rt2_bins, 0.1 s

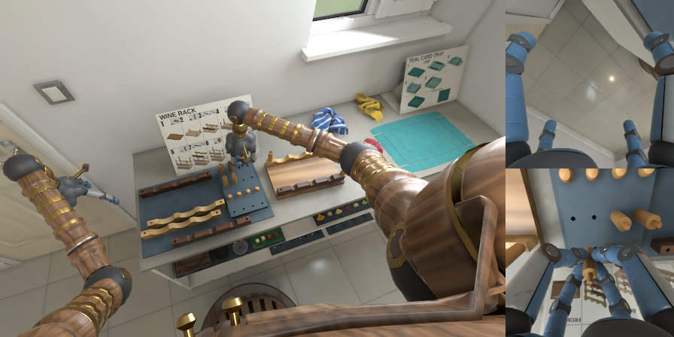R 693 -157 107, 1 0 -100, 74 67 0, 15, tips 0 -17 178, 18 0 178, 1 17 178, -16 0 178. L 638 481 124, 0 0 -100, 0 -100 0, 195, tips 0 110 179, 110 0 179, 0 -110 179, -110 0 179. Base. Head -18 56. Camera 107 -20 941, 53 -17 -83, -30 -95 0

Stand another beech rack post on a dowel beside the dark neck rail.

0 113 117 133 128 128 128 255 128 128 128 128 128 128 128 127 128 129 128 128 128 128 128 128 128 128 0 128 128 128 128 128 128 128 128 128 128 128 128 128 128 128 128 128
